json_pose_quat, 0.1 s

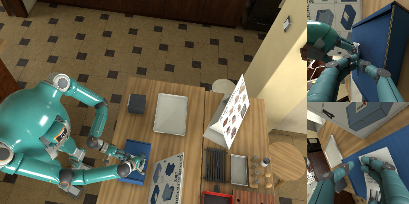R 594 122 880, 19 64 -74, -21 -72 -67, 14, tips 0 -17 145, 12 15 146, -12 14 146. L 515 84 888, 88 11 -47, -46 -7 -88, 0, tips 0 6 146, 12 -7 147, -12 -8 147. Base. Camera 793 -366 2356, -17 51 -84, 92 39 5
{"right": {"position": [0.594, 0.122, 0.880], "rotation": [0.354, -0.925, 0.130, -0.050], "gripper": 0.014, "thumb": [0.000, -0.017, 0.145], "index": [0.012, 0.015, 0.146], "middle": [-0.012, 0.014, 0.146]}, "left": {"position": [0.515, 0.084, 0.888], "rotation": [0.383, -0.646, 0.563, -0.345], "gripper": 0.000, "thumb": [0.000, 0.006, 0.146], "index": [0.012, -0.007, 0.147], "middle": [-0.012, -0.008, 0.147]}, "base": [0.000, 0.000, 0.000]}

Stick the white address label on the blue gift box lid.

{"right": {"position": [0.593, 0.123, 0.872], "rotation": [0.354, -0.925, 0.130, -0.049], "gripper": 0.016, "index": [0.012, 0.016, 0.147], "middle": [-0.012, 0.016, 0.146]}, "left": {"thumb": [0.000, 0.001, 0.143], "index": [0.012, -0.003, 0.145], "middle": [-0.012, -0.004, 0.146]}}
